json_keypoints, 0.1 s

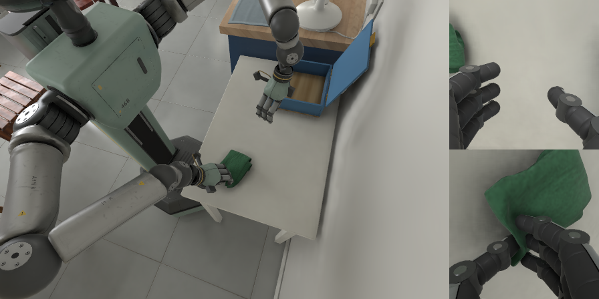R 467 -59 45, 31 44 -84, 48 69 54, 2, tips 0 -13 145, 23 1 146, 0 7 149, -23 2 146. L 512 220 126, -5 -26 -96, 18 95 -26, 49, tips 0 34 145, 23 -33 147, 0 -33 147, -23 -33 147. Base. Camera 665 -262 829, -29 34 -89, 87 49 -10
{"right": {"points": [429.5, -112.5, 145.7, 461.8, -66.9, 39.0, 472.3, -52.0, 50.7], "thumb": [0.0, -12.9, 145.1], "index": [23.0, 0.6, 146.0], "middle": [0.0, 6.5, 148.5], "ring": [-23.0, 1.8, 145.7]}, "left": {"points": [518.2, 250.6, 242.2, 518.0, 252.5, 117.3, 505.8, 186.8, 135.5], "thumb": [0.0, 34.1, 145.5], "index": [23.0, -32.7, 146.8], "middle": [0.0, -32.9, 146.9], "ring": [-23.0, -33.1, 146.8]}, "base": [0.0, 0.0, 0.000]}

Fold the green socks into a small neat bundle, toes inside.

{"right": {"points": [429.4, -113.2, 146.0, 462.1, -67.0, 39.7, 471.8, -53.2, 50.6], "thumb": [0.0, -4.9, 141.1], "index": [23.0, -2.0, 144.9], "middle": [0.0, -1.5, 144.5], "ring": [-23.0, -0.1, 144.9]}, "left": {"points": [514.4, 240.0, 241.3, 514.2, 241.9, 116.4, 501.9, 176.0, 134.7], "thumb": [0.0, 34.3, 145.4], "index": [23.0, -32.5, 146.9], "middle": [0.0, -33.0, 147.1], "ring": [-23.0, -33.2, 146.7]}, "base": [-0.1, 0.0, 0.000]}
